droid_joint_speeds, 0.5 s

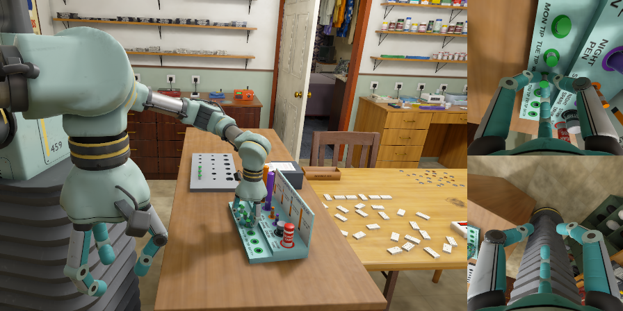R joints 134 62 -123 120 -103 104 1, 391 -322 302, 1 0 -100, -95 -32 -1, 43, tips 0 -29 147, 26 15 147, -25 15 146. L joints 65 40 -79 93 -141 103 86, 509 225 34, -1 -2 -100, 39 92 -2, 12, tips 0 13 146, 13 -8 146, -12 -7 146. Torso joints 476. Base. Camera 579 -617 592, -14 92 -37, 98 17 4

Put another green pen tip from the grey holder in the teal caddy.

[0.00, 0.00, 0.00, 0.00, 0.00, 0.00, 0.00, 0.70, 0.000, 0.000, 0.000, 0.000, 0.000, 0.000, 0.000, 0.000, 0.000, 0.11, 0.03, 0.00, 0.08, 0.04, 0.11, -0.01, 0.84, 0.000, 0.010, 0.000, 0.007, -0.004, 0.000, -0.008, -0.004, 0.000, 0.000, 0.000, 0.000, 0.000]
